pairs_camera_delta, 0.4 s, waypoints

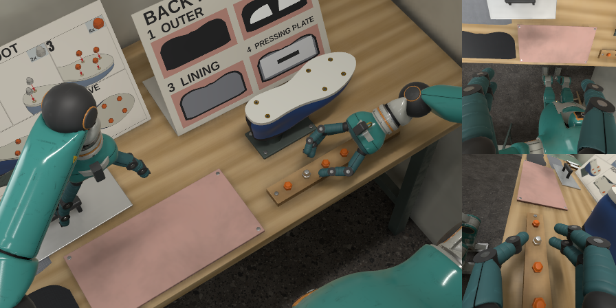R 184 16 1527, -81 53 25, -50 -85 18, 34, tips 0 -24 145, 12 31 147, -12 23 147. L -208 62 1177, 4 52 85, 85 -46 24, 126, tips 0 75 145, 12 -74 147, -12 -74 147. Base. Camera 1386, -4 -52 -85

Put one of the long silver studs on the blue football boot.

R: position x=-4 y=+2 z=+2 rotation rx=+6.9 ry=+6.3 rz=-6.9 grip=+12 thumb thumb_x=+0 thumb_y=-7 thumb_z=-15 index index_x=+0 index_y=-2 index_z=-16 middle middle_x=+0 middle_y=+7 middle_z=-16 | L: position x=+0 y=+0 z=+0
